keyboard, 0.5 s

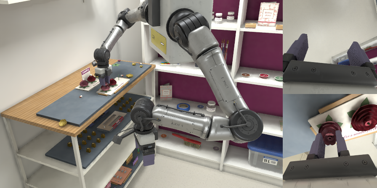R -247 661 1501, 0 100 0, 62 0 78, 28. L -12 630 781, 0 100 0, -27 0 96, 94. Base. Camera 742, -2 45 89, 100 4 0

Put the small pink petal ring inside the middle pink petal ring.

R> f5 x1
